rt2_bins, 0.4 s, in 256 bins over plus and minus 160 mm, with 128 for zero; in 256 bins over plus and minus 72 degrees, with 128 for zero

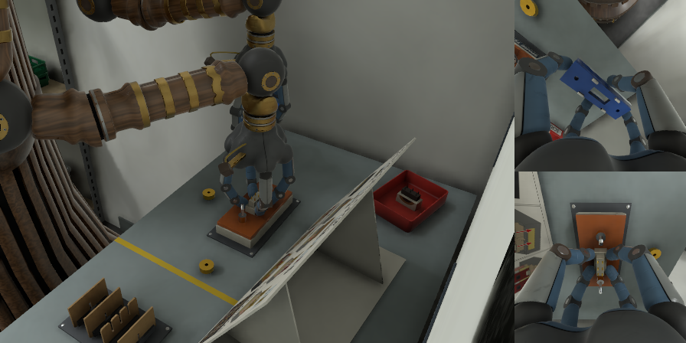R 426 -258 852, 0 0 -100, -1 100 0, 33, tips 0 -27 178, 27 1 178, 1 26 178, -26 -1 178. L 479 -30 911, 0 1 -100, -71 71 1, 43, tips 0 31 179, 78 0 179, 0 -31 179, -77 1 179. Base. Camera 246 -990 1485, 19 78 -60, 97 -22 2

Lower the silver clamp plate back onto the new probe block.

0 128 128 128 128 128 128 202 128 121 130 137 131 131 131 136 130 120 125 131 128 128 128 128 128 128 219 128 128 128 128 128 128 128 128 128 128 128 128 128 128 128
